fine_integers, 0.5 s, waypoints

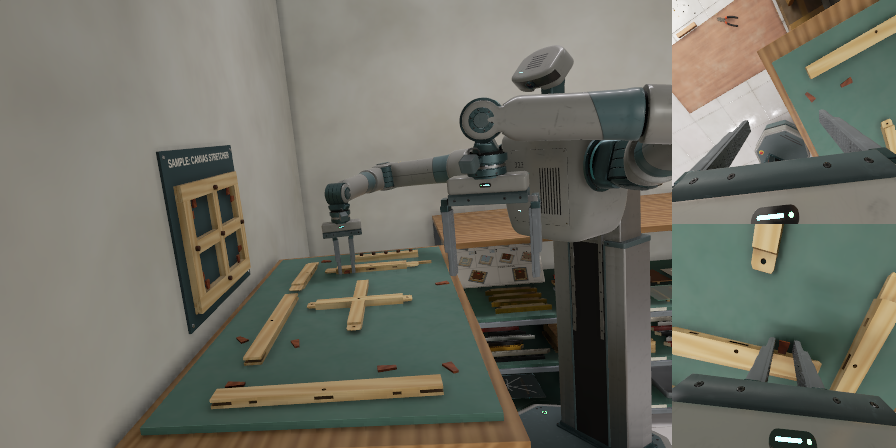R 491 -489 873, 0 0 -100, 88 -48 0, 33. L 609 309 1055, 0 0 -100, 60 -80 0, 128. Base. Camera 1215 935 1314, -44 -88 -17, -88 46 -12
49117,-48898,87333,-26979,-16069,21,3298,60922,30902,105497,-29806,-9900,74,12800,0,0,0

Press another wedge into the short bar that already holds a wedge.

49110,-48753,89816,-26979,-16070,35,3298,61752,29542,103211,-29354,-11341,3,8800,6,9,5
